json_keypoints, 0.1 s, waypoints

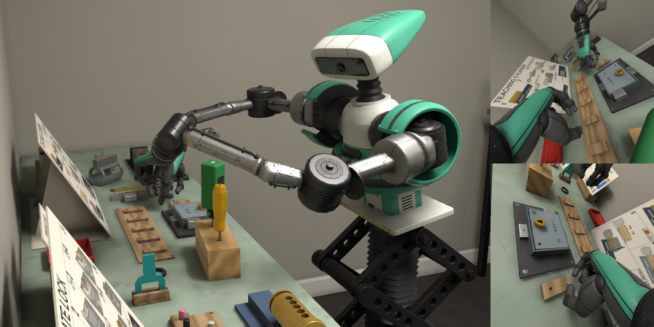R 519 -298 33, -4 -6 -100, 72 69 -7, 7, tips 17 31 107, 18 63 108, 6 43 74, -9 40 66, -21 39 59. L 626 -27 135, 9 -13 -99, -13 98 -14, 29, tips 15 -24 125, 23 -68 125, 6 -69 125, -10 -40 66, -21 -39 60. Base. Camera 922 1314 577, -35 -90 -26, -93 37 -1
{"right": {"points": [524.4, -290.8, 153.2, 509.1, -307.0, 34.5, 529.0, -288.2, 32.5], "thumb": [17.5, 30.7, 106.7], "index": [17.8, 62.9, 107.7], "middle": [6.3, 43.2, 74.0], "ring": [-9.5, 39.9, 65.7], "little": [-21.2, 38.9, 59.2]}, "left": {"points": [615.9, -11.2, 253.8, 623.0, -3.0, 131.8, 629.4, -51.5, 138.9], "thumb": [15.1, -24.2, 124.8], "index": [23.3, -68.3, 125.1], "middle": [6.4, -68.9, 125.5], "ring": [-9.8, -40.0, 66.2], "little": [-21.1, -38.6, 59.8]}, "base": [0.0, 0.0, 0.000]}

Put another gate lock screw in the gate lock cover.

{"right": {"points": [525.7, -289.7, 143.7, 510.1, -305.4, 25.0, 530.5, -286.5, 23.1], "thumb": [17.5, 30.6, 106.7], "index": [17.9, 62.5, 107.5], "middle": [6.2, 43.7, 73.3], "ring": [-9.5, 39.8, 65.6], "little": [-20.5, 38.9, 58.2]}, "left": {"points": [614.9, -11.9, 253.6, 622.2, -3.3, 131.6, 629.1, -51.7, 138.6], "thumb": [15.3, -23.9, 124.7], "index": [23.3, -68.3, 125.0], "middle": [5.7, -69.7, 125.4], "ring": [-9.8, -40.0, 66.0], "little": [-20.9, -38.6, 59.8]}, "base": [0.2, -0.4, 0.000]}
